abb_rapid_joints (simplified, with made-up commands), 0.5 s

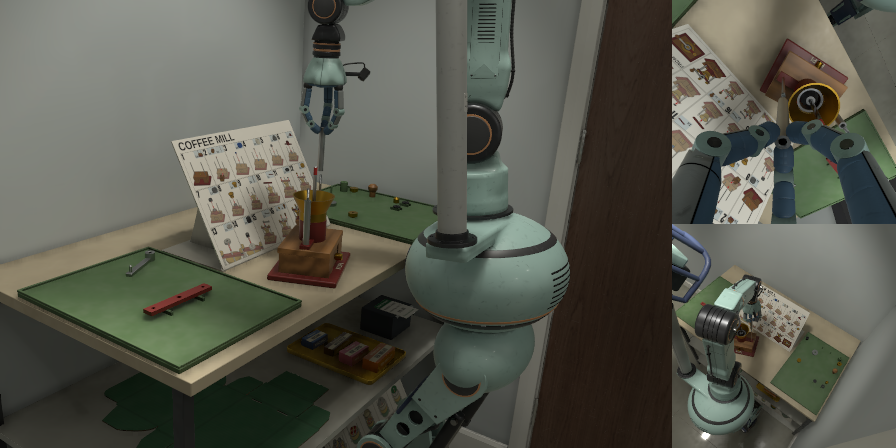R joints -20 -11 126 -3 59 -93, 283 98 309, -1 0 -100, -41 91 0, 8, tips 0 -13 146, 10 5 147, -11 6 146. Torso joints 287. Base. Camera -533 1267 563, 52 -79 -32, -82 -56 6
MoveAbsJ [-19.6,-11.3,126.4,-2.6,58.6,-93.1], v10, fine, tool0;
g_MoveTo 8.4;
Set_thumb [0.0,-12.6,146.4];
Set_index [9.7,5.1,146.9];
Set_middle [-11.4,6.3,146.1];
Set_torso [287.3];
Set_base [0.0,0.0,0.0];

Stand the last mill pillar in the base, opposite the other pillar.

MoveAbsJ [-19.8,-10.2,126.8,-2.9,57.9,-92.7], v20, fine, tool0;
g_MoveTo 0.0;
Set_thumb [0.0,-2.6,141.5];
Set_index [-1.5,-4.6,138.9];
Set_middle [-1.1,0.3,140.7];
Set_base [-0.1,0.3,0.0];
